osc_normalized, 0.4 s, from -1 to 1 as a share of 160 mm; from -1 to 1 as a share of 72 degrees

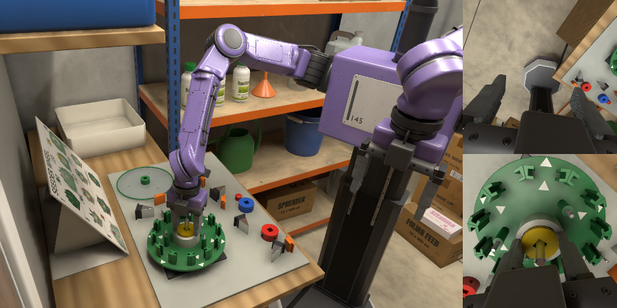R 539 -316 89, 0 0 -100, 36 -93 0, 51. L 525 124 422, 0 0 -100, 0 -100 0, 94. Base. Camera 1067 184 770, -70 -49 -52, -61 79 7

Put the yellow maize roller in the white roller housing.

[0.000, 0.002, 0.004, 0.000, 0.000, 0.000, -0.40, 0.000, 0.000, 0.000, 0.000, 0.000, 0.000, -1.00, 0.000, 0.000, 0.000]
